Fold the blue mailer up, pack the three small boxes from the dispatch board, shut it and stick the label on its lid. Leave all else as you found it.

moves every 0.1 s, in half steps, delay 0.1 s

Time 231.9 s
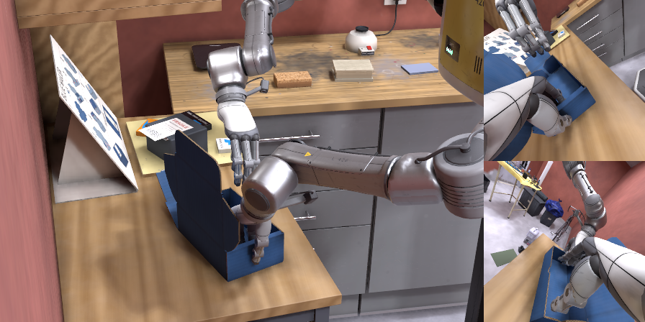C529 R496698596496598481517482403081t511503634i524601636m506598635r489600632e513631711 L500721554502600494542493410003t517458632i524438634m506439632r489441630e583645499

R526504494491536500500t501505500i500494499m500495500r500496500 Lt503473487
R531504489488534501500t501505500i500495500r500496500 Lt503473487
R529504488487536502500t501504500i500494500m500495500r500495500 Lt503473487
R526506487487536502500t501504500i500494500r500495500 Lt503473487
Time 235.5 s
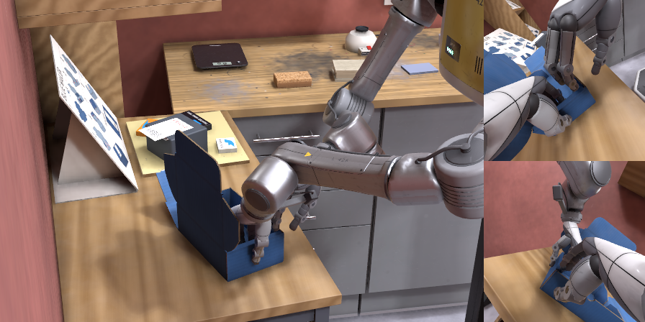C529 R516712569465590474428456446044t514521634i525581636m506582635r489582632e560702680 L500721554502600494542493410003t517458632i524438634m506439632r489441630e583645499

R501510503 Lt503473487
R498512504 Lt503473487
R498516504 Lt503473487
R496518503i500498499 Lt503473487
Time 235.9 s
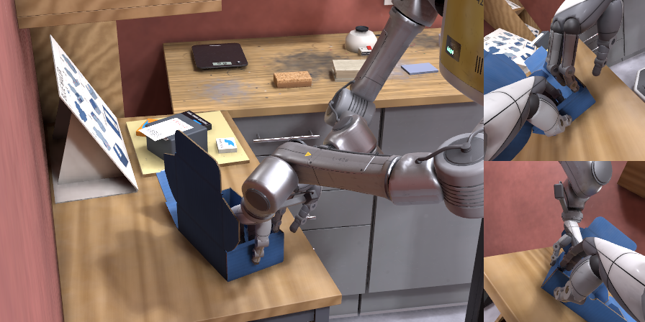C529 R516713569464589473429455446045t514521634i525583636m506582635r489582632e561702681 L500721554502600494542493410003t517458632i524438634m506439632r489441630e583645499

R496520503 Lt503473488
R496524503i500496500 Lt503473488
R496526503 Lt503473488
Ri500494501 Lt503473488
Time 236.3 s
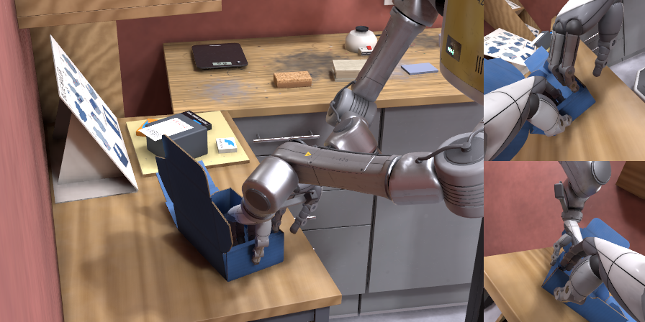C529 R516714569463589472429454447046t514521634i525585635m506582635r489582632e562703681 L500721554502600493542493410003t517458632i524438634m506439632r489441630e583645500

Ri500492500 Lt503473487
R493524501 Lt503473487
Ri500491500 Lt503473487
Ri500490500 Lt503473488
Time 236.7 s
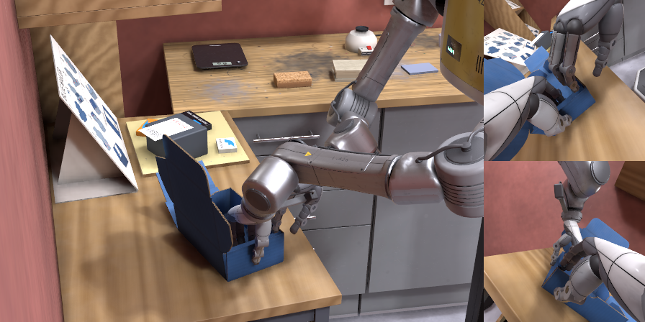C529 R516714569463588471429453447046t514520634i525584635m506582635r489582632e562703682 L500722554502600493542493410003t517458632i524438634m506439632r489440630e583645500

Lt502475489i498514495
Ri500489500 L504512502t502480492i499511496m500503499r500501500
L503510504t501484494i499509497m500501500
R495526502i500488500 Lt501486495i499507497
